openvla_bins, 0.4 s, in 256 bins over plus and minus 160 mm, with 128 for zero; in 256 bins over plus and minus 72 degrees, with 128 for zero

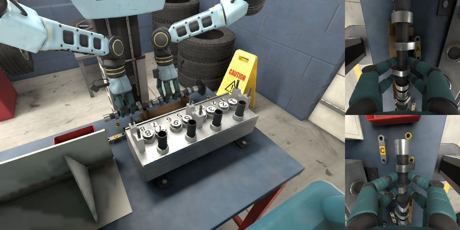R -167 -15 687, 10 85 51, -47 -41 78, 14, tips 19 -14 129, 19 16 130, -19 16 130, -19 -14 129. L -13 -70 751, 10 85 51, 47 41 -78, 14, tips 19 14 130, 19 -15 130, -19 -15 130, -19 15 130. Base. Camera 509, 0 -75 -66

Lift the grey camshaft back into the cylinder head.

128 126 126 128 128 128 0 128 128 128 128 128 128 128 128 128 128 128 128 128 124 125 128 128 128 0 128 128 128 128 128 128 128 128 128 128 128 128 128 128 128
